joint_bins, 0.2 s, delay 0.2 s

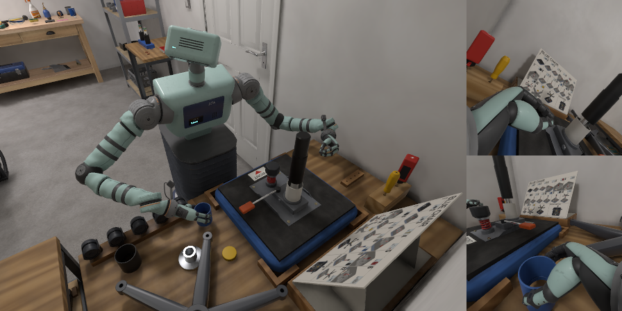R joints 22 64 -23 117 103 -42 31, 452 -170 71, -24 70 -67, 95 32 0, 59, tips 13 1 105, 17 72 105, 3 73 105. L joints 14 36 30 98 130 -75 43, 515 359 187, 16 -98 -9, -99 -17 0, 0, tips 12 -35 104, 18 -42 105, 4 -41 105. Torso joints 120. Base. Camera 1040 -335 839, -68 36 -64, 49 87 -3

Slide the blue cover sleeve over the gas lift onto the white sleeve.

142 139 129 139 127 124 154 139 128 128 128 128 128 128 128 128 128 128 128 128 128 128 128 128 0 128 128 128 128 128 128 128 128 128 128 128 128 128
